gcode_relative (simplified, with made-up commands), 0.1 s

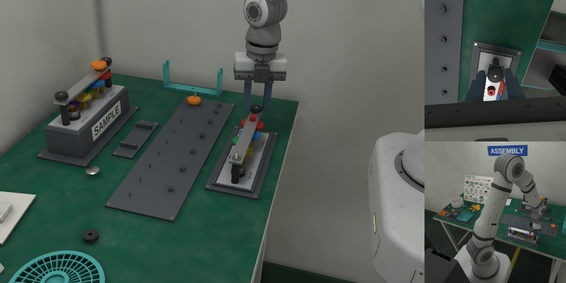R 423 -206 83, 0 0 -100, -96 -26 0, 31. Base. Camera 307 709 568, 19 -82 -54, -97 -25 3

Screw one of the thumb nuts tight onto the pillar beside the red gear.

G91 G1 X0.0 Y0.0 Z0.0 A0.0 B0.0 C1.6 S18.3
